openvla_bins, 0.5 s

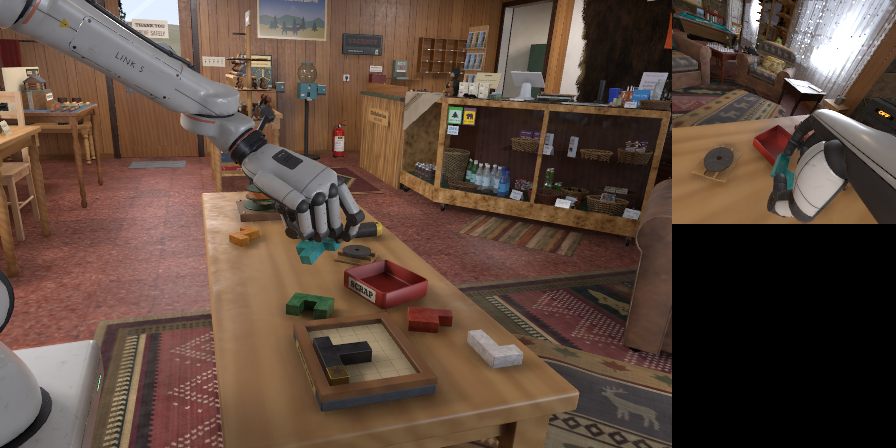R -17 32 834, 22 85 47, 86 6 -51, 20, tips 24 37 155, 25 95 157, 9 63 91, -14 60 81, -31 59 74. Base. Camera 361, 3 -95 -31

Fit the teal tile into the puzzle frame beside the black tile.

159 150 46 131 193 155 10 128 130 127 128 128 128 128 129 126 128 129 127 128 128 127 128 128 128
